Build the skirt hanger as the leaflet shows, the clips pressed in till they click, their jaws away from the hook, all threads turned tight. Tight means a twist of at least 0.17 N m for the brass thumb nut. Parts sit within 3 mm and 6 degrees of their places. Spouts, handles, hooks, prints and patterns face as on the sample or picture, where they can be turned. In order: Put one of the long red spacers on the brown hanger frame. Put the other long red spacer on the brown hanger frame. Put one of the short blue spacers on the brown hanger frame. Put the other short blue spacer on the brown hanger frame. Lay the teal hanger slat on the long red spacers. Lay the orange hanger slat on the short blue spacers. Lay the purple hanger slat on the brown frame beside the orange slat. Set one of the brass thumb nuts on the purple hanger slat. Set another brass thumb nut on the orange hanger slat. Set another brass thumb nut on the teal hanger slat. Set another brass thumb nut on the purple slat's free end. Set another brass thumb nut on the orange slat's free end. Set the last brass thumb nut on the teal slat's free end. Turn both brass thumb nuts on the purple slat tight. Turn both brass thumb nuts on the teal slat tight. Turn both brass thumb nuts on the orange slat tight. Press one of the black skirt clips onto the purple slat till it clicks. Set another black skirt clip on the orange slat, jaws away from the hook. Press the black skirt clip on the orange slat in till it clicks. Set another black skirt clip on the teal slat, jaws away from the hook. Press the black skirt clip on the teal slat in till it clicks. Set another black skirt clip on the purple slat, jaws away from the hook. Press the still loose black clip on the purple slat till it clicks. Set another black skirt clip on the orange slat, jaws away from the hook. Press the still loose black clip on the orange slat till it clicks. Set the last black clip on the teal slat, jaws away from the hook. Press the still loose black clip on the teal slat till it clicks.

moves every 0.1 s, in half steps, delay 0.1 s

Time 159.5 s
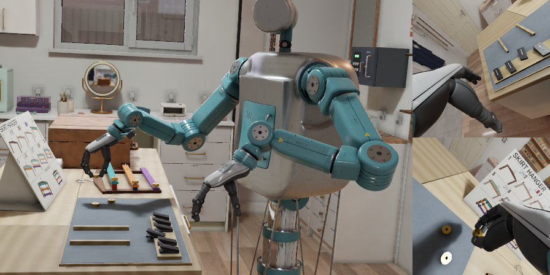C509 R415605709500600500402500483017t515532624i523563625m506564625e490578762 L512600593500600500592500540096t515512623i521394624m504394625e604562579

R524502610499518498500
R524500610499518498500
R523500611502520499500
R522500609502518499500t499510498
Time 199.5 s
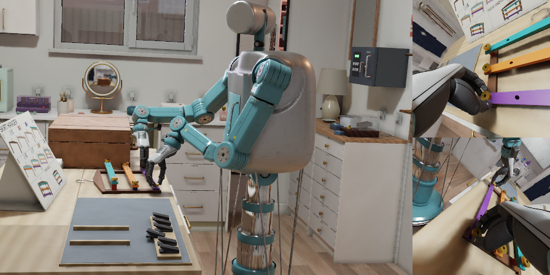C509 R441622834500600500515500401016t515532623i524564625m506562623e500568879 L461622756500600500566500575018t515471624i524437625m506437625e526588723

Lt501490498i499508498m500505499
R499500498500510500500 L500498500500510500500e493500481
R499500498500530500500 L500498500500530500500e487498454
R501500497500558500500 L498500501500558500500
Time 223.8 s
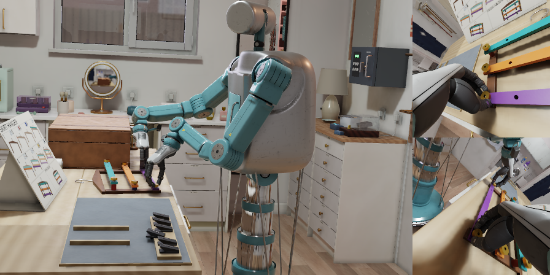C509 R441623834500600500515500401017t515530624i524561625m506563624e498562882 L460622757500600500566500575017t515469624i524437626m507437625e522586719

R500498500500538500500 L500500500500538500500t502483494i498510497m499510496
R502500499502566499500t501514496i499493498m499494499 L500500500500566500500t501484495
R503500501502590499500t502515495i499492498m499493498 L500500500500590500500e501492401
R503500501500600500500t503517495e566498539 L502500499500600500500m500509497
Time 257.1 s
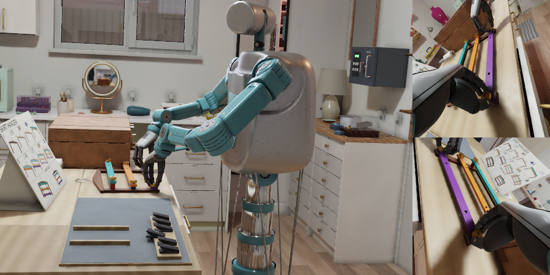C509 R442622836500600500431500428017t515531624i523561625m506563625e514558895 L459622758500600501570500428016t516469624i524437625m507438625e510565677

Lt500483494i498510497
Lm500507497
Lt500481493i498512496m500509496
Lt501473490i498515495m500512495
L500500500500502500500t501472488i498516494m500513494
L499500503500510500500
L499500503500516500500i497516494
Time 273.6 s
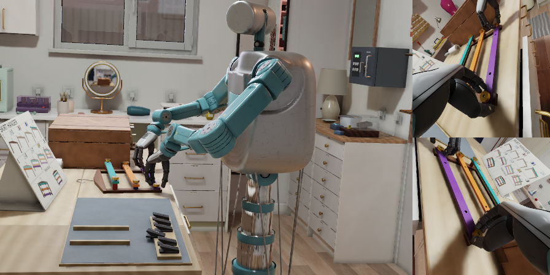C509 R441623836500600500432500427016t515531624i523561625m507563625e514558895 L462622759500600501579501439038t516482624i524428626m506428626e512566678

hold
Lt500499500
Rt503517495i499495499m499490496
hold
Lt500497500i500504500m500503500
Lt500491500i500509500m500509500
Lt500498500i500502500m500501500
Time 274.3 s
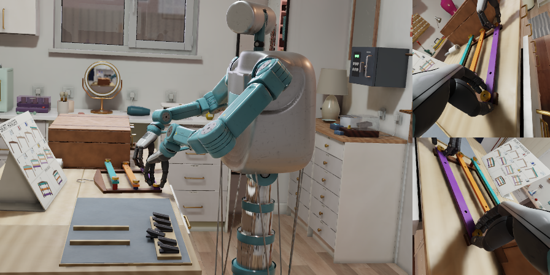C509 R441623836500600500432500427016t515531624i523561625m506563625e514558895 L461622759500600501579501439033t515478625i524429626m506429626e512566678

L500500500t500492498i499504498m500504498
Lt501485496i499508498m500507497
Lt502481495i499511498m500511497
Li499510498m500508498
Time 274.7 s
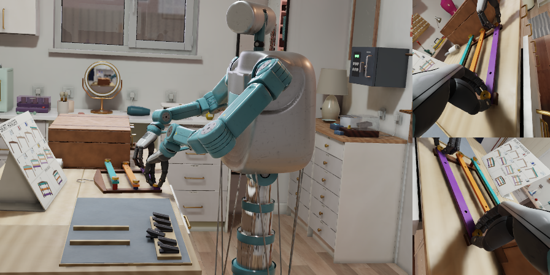C509 R441623836500600500432500427016t515531624i523561625m506563625e514558895 L461622759500600501579501439019t515469623i523435625m506435624e512566678

Lt501491497i499506498m500504499
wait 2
L499500498
R502500493 L502500493
R503500486 L503500486
R504500477 L507500478
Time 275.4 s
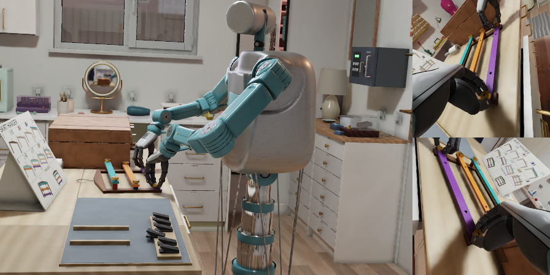C509 R442623836500600500432500427016t516531624i523561625m506563625e514558895 L461622758500600501579501439017t515468623i524436625m506437624e512566677

R507500474 L507500474
R507500474 L507500474
R507500474 L507500474
R505500474 L507500474
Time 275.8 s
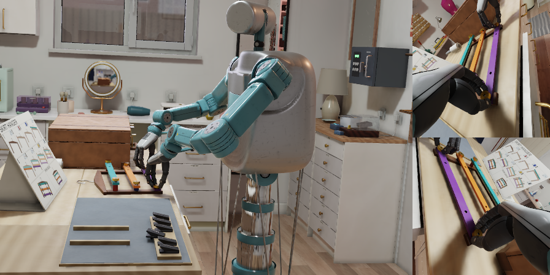C509 R443623831500600500432500427016t516531624i523561625m506563625e513560893 L462622753500600501579501439017t515468623i524436625m506437625e514565673

R505500474 L507500474
R506500476 L506500476
R506500481 L504500482
R502500489 L502500489
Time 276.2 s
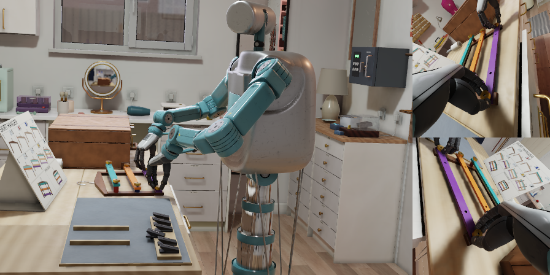C509 R444623827500600500432500427016t516531624i523561625m506563625e513563891 L464622749500600501579501439017t515468623i524436625m506437625e517564669

hold
hold
hold
Rt501509498i500497499m500495498 Lt501495499i499503499m500502499
R500502500t499500500i500499500m500499500 Lt501500500i500500501m500501500e491492499
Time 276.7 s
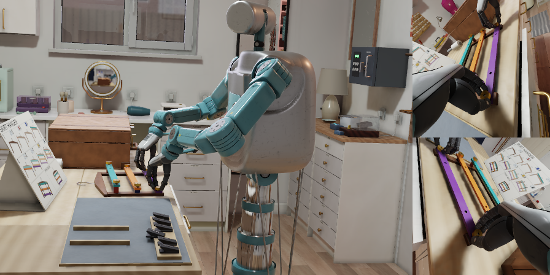C509 R444623825500600500432500427016t516531624i523561625m506563625e513563891 L464622747500600501579501439017t515468623i524436625m506437625e518563668

Rt500499500i500501500m500501500 Lt500501500i500499500m500499500e477474496
Rt500499500i500502500m500502500 Lt500502500i500499500m500498500e466458494
Rt501499500i500503500m500503500 L500500500t500502500i500498500m500498500e460448496
Rt501498500i500503500m500503500 Lt500503500i500497500m500497500e457444499
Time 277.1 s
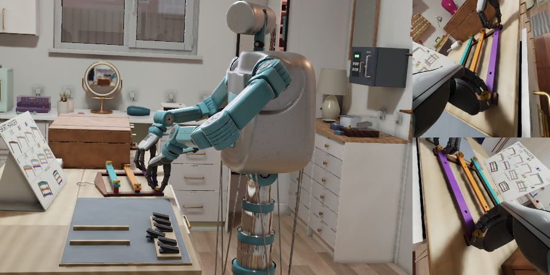C509 R444623824500600500432500427020t515529625i523563625m506565625e513564891 L464622747500600501579501439021t515470624i524434625m506435625e514558667

Rt500493499i500507500m500506500 Lt500505500i500495500m500494500e458444503
Rt500494500i500507500 Lt500505501e460444507
Lt500504501e459444511
Lt500503501e461444515
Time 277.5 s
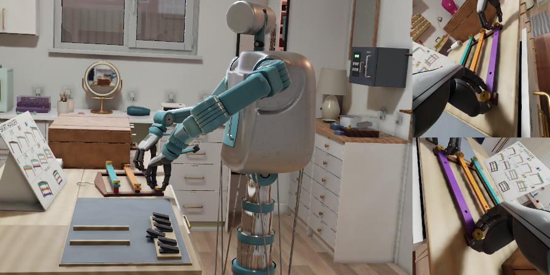C509 R444623825500600500432500427032t515523624i523570625m507571625e513564890 L464622747500600501579501439031t515475624i524429625m506429625e506547668

Le463446520
Lt500501500e464446524
Le464448529
L498500501500498500500e472458523
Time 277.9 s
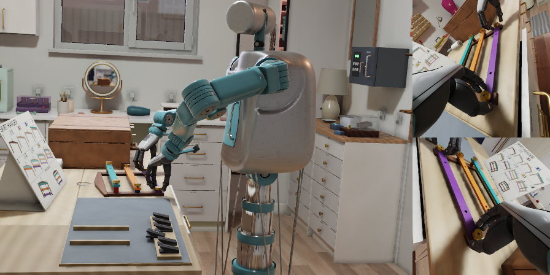C509 R444623825500600500432500427034t515522625i523571625m507571625e513564890 L464622747500600501579500439034t515477625i524429625m506429625e498536671

R500498500 L498498501500492500500
R500496500 L500498500500478500500
R500494500 L502498499500456500500
R500488500 L500498500500432500500e500544517
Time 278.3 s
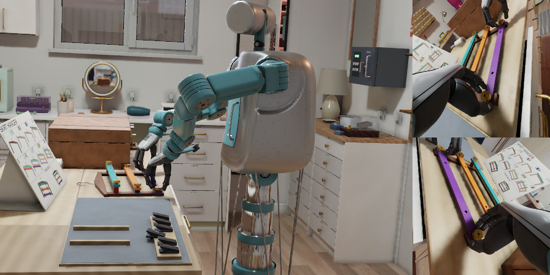C509 R445622824500600500432500427034t515522625i523571625m507571625e513564891 L464622747500600501585500448034t515478624i524429625m506429625e495532674

R500480500 L501498502500410500500
R500472500 L499496503500396500500e487560556
R500462500 L501496502500392500500
R498456501 L501496502498400501500e484548572
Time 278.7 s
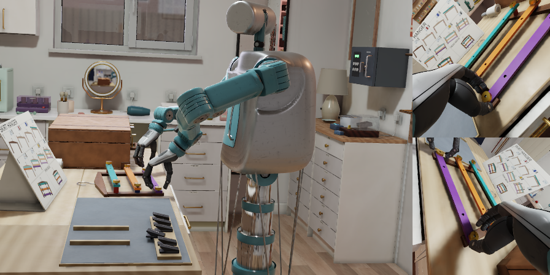C509 R444619824499600500432500427034t515522625i523571625m507571625e512562892 L464622747500600501600500501034t515478624i524429625m506429625e494543680

R493452498500496500500 L503498501498420501500e487532563
R486454497500492500500 L501494502498448501500
R481462494500488500500 L500488500500476500500
R474474493500486500500 L499474498500492500500
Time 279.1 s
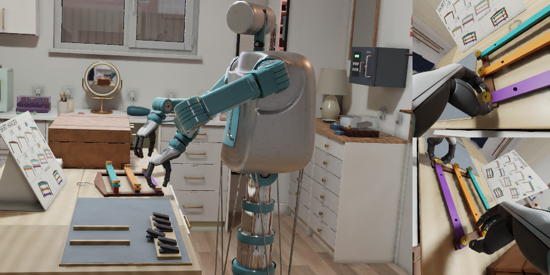C509 R443609824499600500434500425034t515522625i523571625m507571625e510559893 L464621747500600500583500555034t515478624i524429625m506429625e492550692

R467484491499482498500 L497454499
R460490489500478500500 L495444498500496500500e489470493
R455494489500476500500 L486440497500490500500e487466499
R455496489500474500500 L476450492500482500500
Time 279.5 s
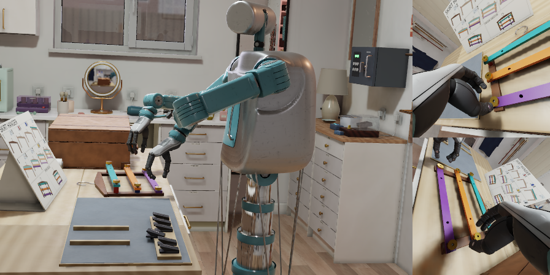C509 R435605822500600500446500416034t515522625i523571625m507571625e503559889 L463611747500600500580500560034t515478624i524429625m506429625e491547692

R455496489500474500500 L464468490500474500500
R455496489500476500500 L455484487499466498500e486480520
R455496487500476500500 L448492487500462500500e483476528
R455496489501476502500 L446494488500462500500
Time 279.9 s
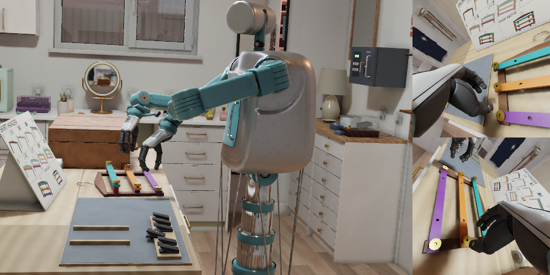C509 R426604820500600500462500407034t515522625i523571625m507571625e494560881 L455605745500600500566499575034t515478624i524429625m506429625e488543694

R455496489501474502500 L448494487500462500500
R455494489500476500500 L449494485500462500500
R455494487500476500500 L450496487498462501500
R457496488503476501500 L450496487498462501500
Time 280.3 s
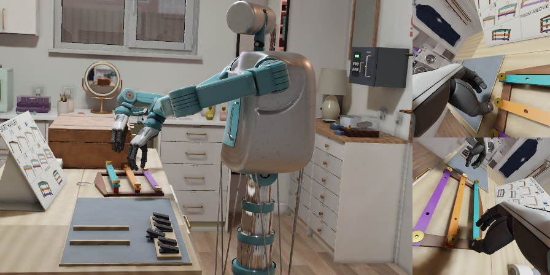C509 R418603818500600500477500403034t515522625i523571625m507571625e484558871 L446604742501600501546499589034t515478624i524429625m506429625e486541700

R462496491501478502500 L450494487501462502500
R467498493500482500500 L449494485501464502500
R474500495500486500500 L452494486501466502500
R482504496500490500500 L460498489498470501500
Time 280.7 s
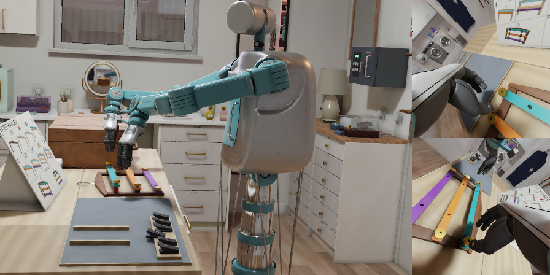C509 R409602815500600500494500400034t515522625i523571625m507571625e475553860 L434603739501600501517499599034t515478624i524429625m506429625e485541708

R489512498 L471504492498476501500
R495516498503498501500 L483510494499486503500
R497514499 L492516496501494502500
R500508500500500500500 L497516499
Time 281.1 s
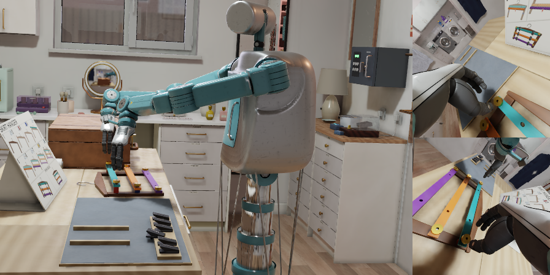C509 R407605815500600500498500400034t515522625i523571625m507571625e472551855 L429604737500600500502500600034t515478624i524429625m506429625e484541718

R500504500
hold
L500500500
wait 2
R500502500500504500500 L499504503
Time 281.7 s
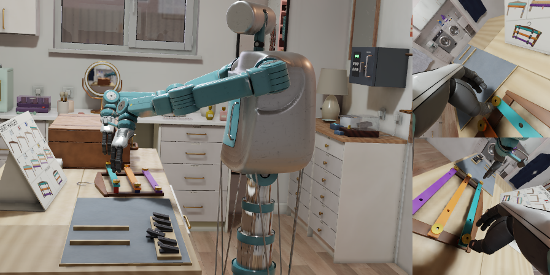C509 R407606815500600500498500400034t515522625i523571625m507571625e472551854 L428606737500600500502500600034t515478624i524429625m506429625e484542718

R501502502500508500500 L497510503
R501504502500516500500 L496520506
R501506502500524500500 L495526504
R503510501500532500500 L495526504
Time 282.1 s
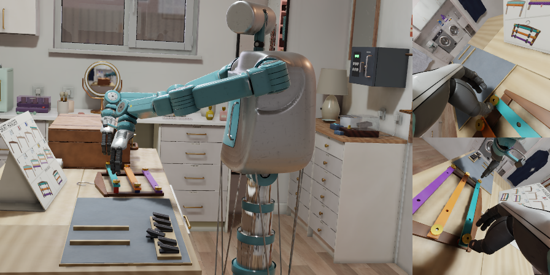C509 R407606815500600500492500400034t515522625i523571625m507571625e474553856 L428608738500600501502499600034t515478624i524429625m506429625e485543721

R502510499500536500500 L497522503
R503510501500540500500 L500522500
R503510501500540500500 L500520500
R503510501500540500500 L500518500
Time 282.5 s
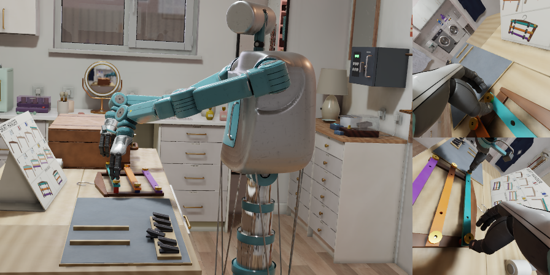C509 R407608815500600500467500406034t515522625i523571625m507571625e479558862 L427613738500600500502500600034t515478624i524429625m506429625e486545725

R501510502500538500500e522510526 L500514500
R500510500498532501500 L500508500
R501512502498524501500
R502518499500514500500
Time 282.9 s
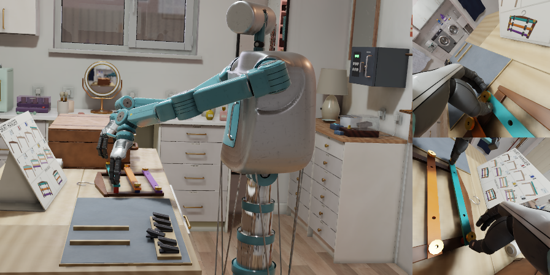C509 R408610816500600500443500418034t515522625i523571625m507571625e483560867 L427616738500600500502500600034t515478624i524429625m506429625e487546726

R500522500
R500526500
R500522500
R500514500
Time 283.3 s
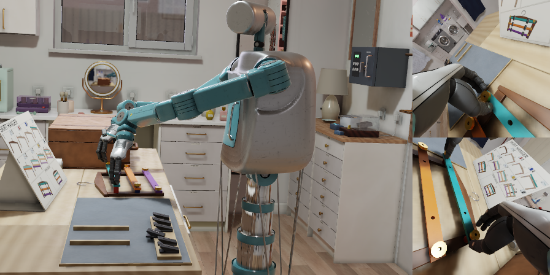C509 R408614816500600500438500421034t515522625i523571625m507571625e485562867 L427616738500600500502500600034t515478624i524429625m506429625e487546726

hold
R500500500
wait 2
Rt500507499i500496500m500496500 Lt500494500i500505500m500504501
Rt500507499i500490500m500490500 Lt500489500i500511500m500510501
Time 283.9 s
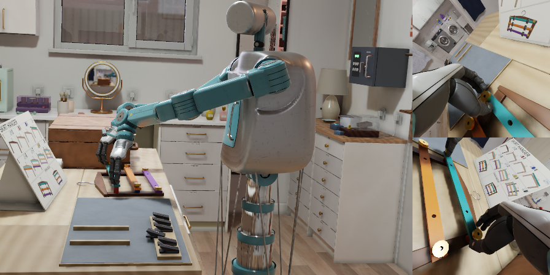C509 R408616815500600500439500421034t515522625i523571625m507571625e485563866 L427616738500600500502500600034t515478624i524429625m506429625e487546726

Rt500506500i500490500m500490500 Lt500497500i500501500m500501500
Ri500496500m500496500 Lt501491498i499504499m500504498
Rt500502500i500497500m500501500 Lt501485496i499507498m500506497
Rm500498499 Lt502481494i499511497m500509497
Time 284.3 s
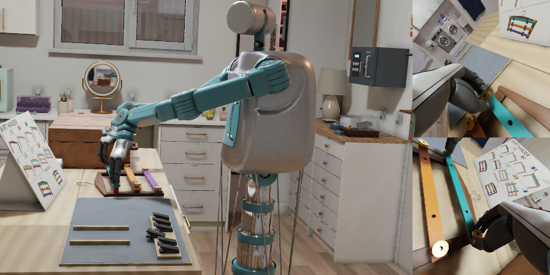C509 R408616815500600500439500421020t516528624i524563625m507563625e485563866 L427616738500600500502500600022t515471625i524435626m506434625e487546726

Rt500508498i499495499m500494498
Rt501511497i499494498m499492498 Lm499508498
R500500500500510500500 L500500500500508500500
R500500500500528500500t501511497i499493498m499492498 L500500500500526500500e492494462
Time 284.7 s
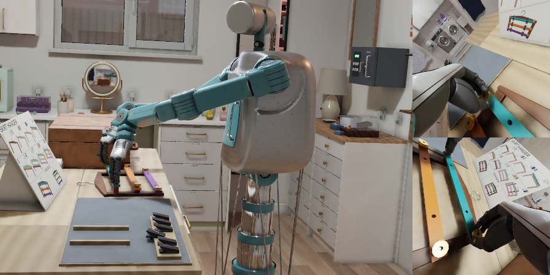C509 R408616815500600500439500421017t516530624i523561625m507563625e485563866 L427616738500600501502499600016t515468624i524437625m507436624e487546726

R502500499500552500500e523522504 L499502498500550500500m500508497
R502502499500578500500t500512497m500493497e531540491 L499502498500574500500e501504406
R502502499500596500500t501513496m500492497 L499502498499592498500
R500500500500606500500t501515495i499493497m500492496 L499502498500600500500
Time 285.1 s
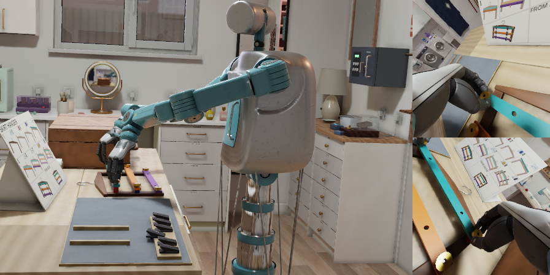C509 R408616815500600500415500447016t515530624i523560625m506562626e489567867 L427616739500600500535500594016t516468624i524438625m506436625e486546714

R499500498500608500500t502517495i499492497m500491496 L499502498500604500500
R499500498500610500500 L500502500501604497500e517474404
R499500498501610502500 L500502500501606497500
R499500498502610499500 L500502500502606499500e519468426
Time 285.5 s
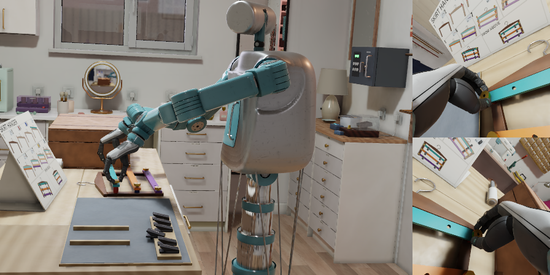C509 R408616816500600499402500520016t515530624i524560625m506562625e491575854 L427616738500600500588500547016t516468624i524438625m506437624e488543693

R501500497502600499500e465484406 L500502500500596500500
R500500496502578499500 L498502501500574500500
R500500496502550499500 L498502501502548499500
R500500496500524500500 L498502501502524499500
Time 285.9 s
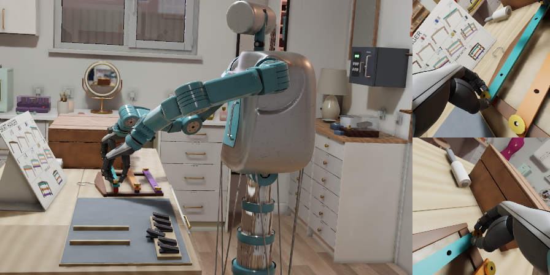C509 R408616816500600500437500578016t515530624i524560625m507562625e485574836 L427616738500600500598500483016t516468624i524438625m506437624e492537681

hold
hold
R501500497499494498500t502514496i499494498m499491497 L498502501500492500500t500485496i499505499m500505498
R501500497499484498500t501506499i499497500m500496499 L498502501500484500500t500494498i499502499m500502499
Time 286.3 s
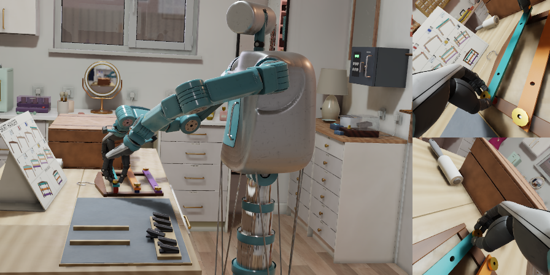C509 R408616816499600500446499584016t515530624i524560625m507563625e484572833 L427616738500600500596500472016t516468624i524438625m506437624e492536680

R501500497499466498500t500499500i500501500m500501500 L499500503500466500500t500501500i500499500m500499500
R501498497499448498500 L498500501500446500500m500499500e493516522
R499498498500426500500t499498499i500501499m500502499 L498500501500424500500t501501500i500498500m500499500
R500498500500410500500t499498500i500501500m500502500e525504589 L500498500500410500500t501502500i500497500m500498500
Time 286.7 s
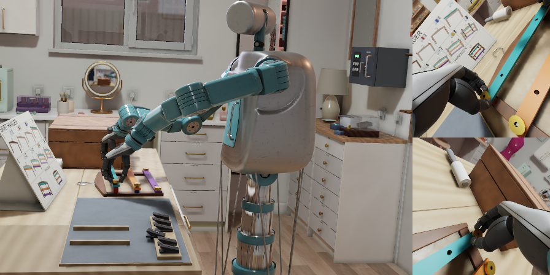C509 R408616815500600500429500570019t515529624i524562625m506564626e486575839 L427616738500600500600500494019t515470624i524437625m507435625e492538682

R503500501500402500500t499495500i500505500m500505500 L500496500501402502500t501505500i500495500m500496500
R503500501500402500500t500492500i500508500m500507500 L500498500501400502500t500507500i500493500m500495500e480524582
R501500502500402500500t500495500 L500502500500400500500i500495501
R501500502499400498500m500502499 L498500501498404501500m500497501
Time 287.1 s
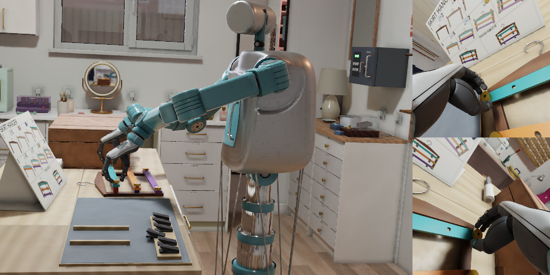C509 R408616815500600501401500511028t515524624i524567625m506569626e491574857 L427616738500600501582499557028t516475624i524432625m507432625e488544695

R499500503497400499500i500502500 L500502500498420501500t500501500
R499500503497404499500 L502502499498442501500
R497500503498422501500 L502502499500468500500
R496500501498442501500 L500500500
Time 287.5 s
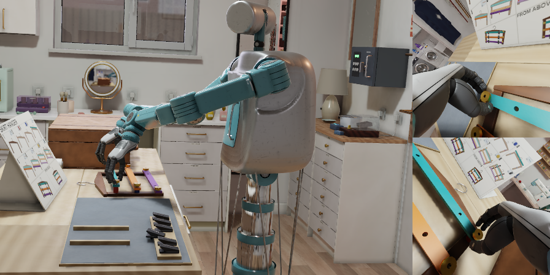C509 R409616815500600501417501444034t515522624i524571625m506571625e489566867 L427616738500600500537500593034t515478624i524429626m507429625e487548712

R498500501498468501500
hold
hold
hold
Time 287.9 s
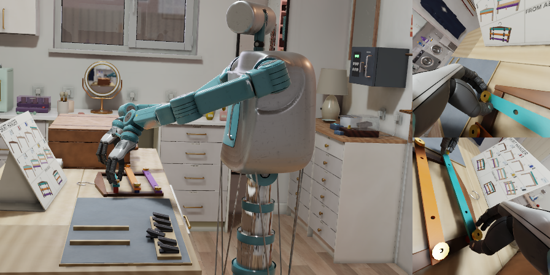C509 R408616815499600500436499423034t515522624i524571625m506571625e486564867 L427616738500600501532499595034t515478624i524429626m507429625e487548714

hold
Rt500502500i500498500m500498500 Lt500497500i500504500m500503500
Rt500508500i500493500m500493500 Lt500492500i500506500m500509500
Rt500506501i500494501m500495501 Lt500489500i500506500m500508500
Rt501505500i499499500m500499500 Lt500496500i500506500
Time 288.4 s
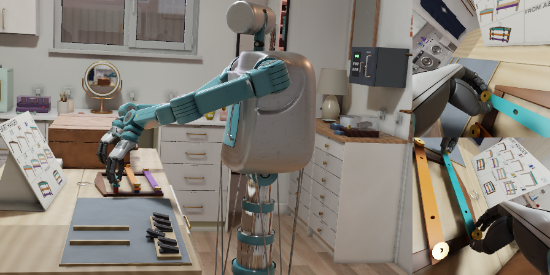C509 R408616816500600500435500424026t515526624i524567625m506567625e486564867 L427616738500600501533500594025t515473624i524433626m507434626e487548714

Rt500499500i500499500m500499500 Lt500501500
Ri500494500m500495500 Lt500495499i499503499m500503499
Ri500495500m500496500 Lt501487496i499505498m499506497
Ri500495500m500495500
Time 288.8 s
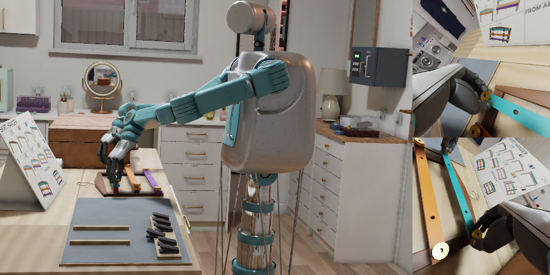C509 R408616815500600500435500424022t515526624i524563626m506564625e486564867 L427616738500600501533500594019t515471624i524437625m507437625e487548714

Rt501507499i499498499m500498499 Lt501487497i499506499m500506498
Rt501514497i499495498m500496498 Lt501488497
R500500500500502500500t502519495i499492497m499493497 L499500498500502500500i499506498
R500500500500518500500i499492497m499493497 L499500498500518500500e497492480
R500500500500538500500t501517495i499491497m499492497 L500500500500540500500
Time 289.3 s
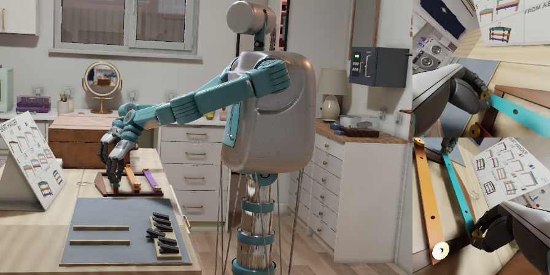C509 R408616816500600500435500424017t515529624i523561625m507562625e486564867 L427616738500600501533500594017t515470624i524438626m507438625e487548713

R500500500502564499500t500511497i499494498m500494498 L498500501500568500500
R502500499502586499500t501511497 L498500501499590498500
R501500497500598500500 L500500500499602498500t500487496i499507498m499506498e512474406
R499500498498600501500t503513496m500492497 L502500499500604500500t501485495m499507497
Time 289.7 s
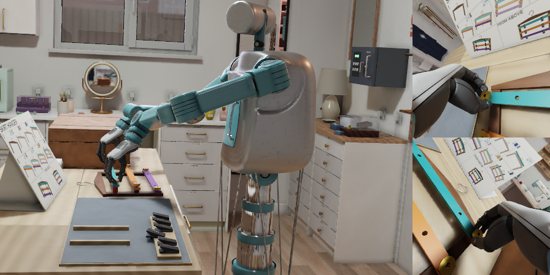C509 R408616816500600501414501449016t514530624i524560625m506562625e489567867 L427616738500600500564500577017t516470624i524437625m507439625e487545701

R499500498498600501500t503515496i498493498 L502502499502604499500t501483495i499509498
R499500498500602500500t503517495i498492498m500491496 L503502501501604497500m500508497e520468433
R499500498500602500500t503517495 L501502502501604497500t500484495i498510497
R499500498502600499500 L503504501501600497500e504456471
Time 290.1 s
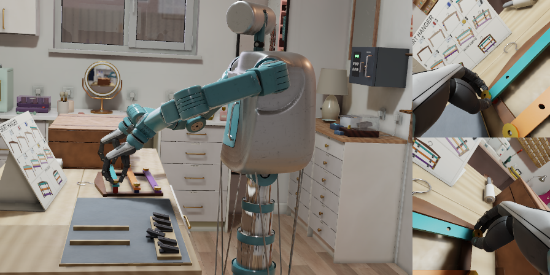C509 R408616816500600500402500518016t514530624i524560625m507562625e490574854 L427616738500600500599500513016t516469624i524437626m506439625e491539684

R499500498502600499500 L501502502502582499500
R499500496502598499500 L501502502500558500500
R500500496500578500500 L501502502500530500500
R500500496500554500500
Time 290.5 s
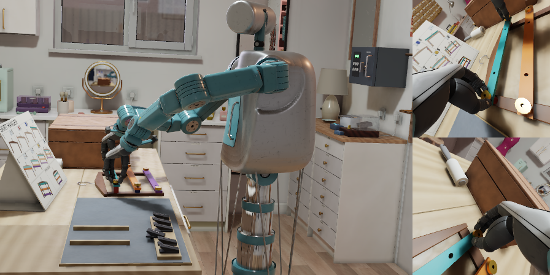C509 R408616816500600500438500578016t514530624i523559625m507562625e484572834 L427616738500600500587500451016t516469624i524437625m506439625e491531680

R503500497499530498500 L501502502500502500500
hold
hold
hold
